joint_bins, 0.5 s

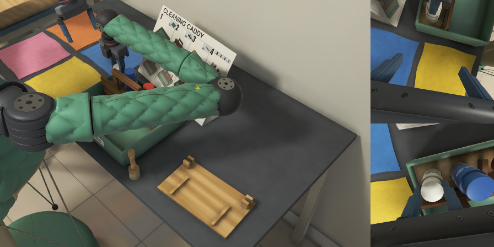R joints 83 48 -80 133 86 -97 98, 567 -133 936, 6 -2 -100, -25 -97 0, 39. L joints 83 44 -71 125 102 -82 -21, 585 38 1024, -9 -39 -92, -98 22 0, 110. Torso joints 583. Base. Camera -372 -985 1929, 59 35 -72, 51 -86 0

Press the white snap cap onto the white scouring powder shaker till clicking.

128 128 129 128 129 128 128 1 128 128 128 128 128 128 128 255 128 128 128 128
